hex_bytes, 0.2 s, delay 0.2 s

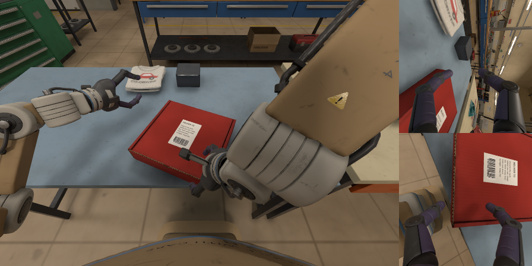R 1 397 182, -31 86 40, 39 -27 88, 81, tips 0 -49 146, 0 48 147. L -216 320 448, 44 34 83, 14 -94 31, 49, tips 0 33 146, 0 -33 146. Base. Head 0 52. Camera 484, 0 79 61, 100 0 0

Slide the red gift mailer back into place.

7E28298448008008003428008008008008008008008008008008008009B2800800800800800800800800800800800
